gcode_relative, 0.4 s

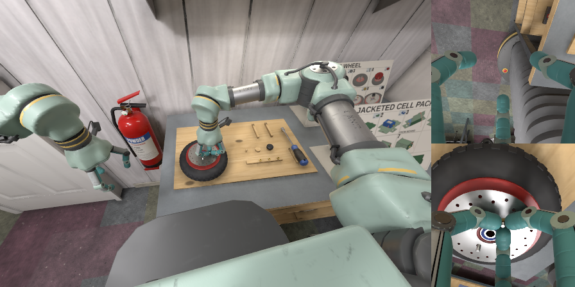R 460 -74 75, 0 0 -100, -100 5 0, 7, tips 0 -11 133, 10 6 133, -10 6 133. L 393 241 149, 1 0 -100, 54 -84 0, 70, tips 0 43 147, 37 -21 147, -37 -21 147. Base. Head -13 49. Camera 102 -16 557, 63 -14 -76, -22 -98 0

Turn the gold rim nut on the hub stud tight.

T1 G91 G1 X-0.4 Y0.0 Z-0.2 A0.0 B0.0 C-18.6 S0.0
T1 M100 (thumb) 0.0 2.3 -2.2
T1 M100 (index) -3.8 -2.3 -4.2
T1 M100 (middle) 3.7 -2.5 -4.1
T2 G91 G1 X0.0 Y0.0 Z0.0 A0.0 B0.0 C0.0 S69.9
